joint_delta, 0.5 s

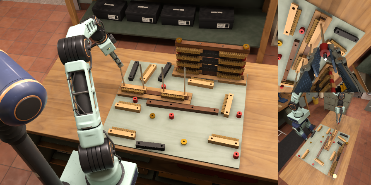R joints -26 37 -8 83 -14 54 -104, 614 141 1061, 20 -22 -96, 74 67 1, 22. Torso joints 429. Base. Camera -403 -382 2131, 60 26 -76, 27 -96 -11

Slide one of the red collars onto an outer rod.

R489596485534498376534478 B500500500
